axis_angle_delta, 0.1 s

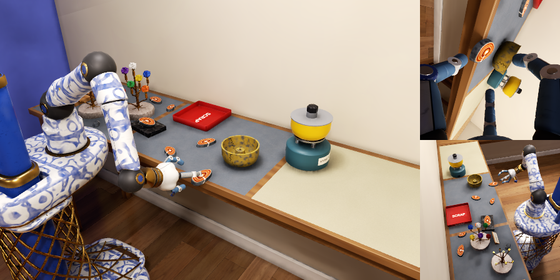R 144 -468 909, 89 -12 -44, 42 -19 89, 76, tips 0 -46 147, 40 23 146, -40 23 146. Base. Camera -695 -1073 1631, 74 45 -50, 50 -86 -3

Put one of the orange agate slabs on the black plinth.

position: 1.5 0.4 1.4; rotation: 0.21 0.92 -0.33 16.6; gripper: 7.7; thumb: 0.0 0.0 0.0; index: 0.0 0.0 0.0; middle: 0.0 0.0 0.0
base: 0.0 0.0 0.0
